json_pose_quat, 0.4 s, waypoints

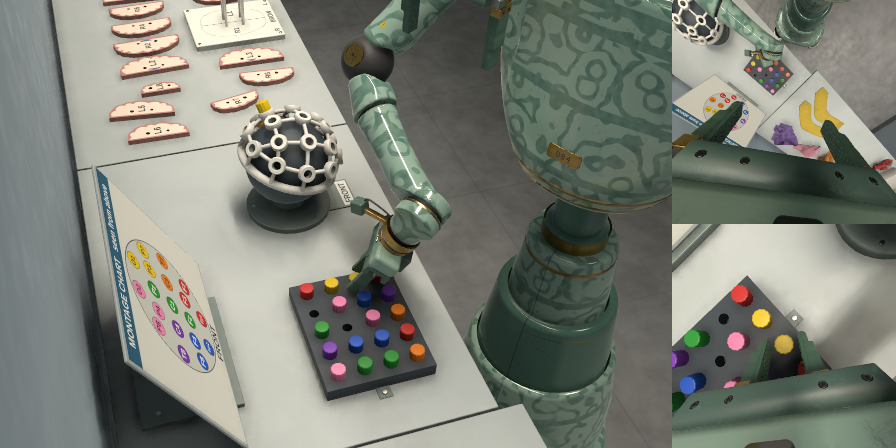R 368 -227 846, 24 -43 -87, -87 -50 1, 37. L 405 -74 1413, 0 0 -100, 0 100 0, 110. Base. Camera 1180 427 1959, -55 -48 -69, -67 74 2
{"right": {"position": [0.368, -0.227, 0.846], "rotation": [0.131, 0.837, -0.485, 0.218], "gripper": 0.037}, "left": {"position": [0.405, -0.074, 1.413], "rotation": [0.000, 0.000, -1.000, 0.000], "gripper": 0.110}, "base": [0.000, 0.000, 0.000]}

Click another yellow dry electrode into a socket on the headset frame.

{"right": {"position": [0.367, -0.227, 0.846], "rotation": [0.130, 0.836, -0.485, 0.221], "gripper": 0.012}}
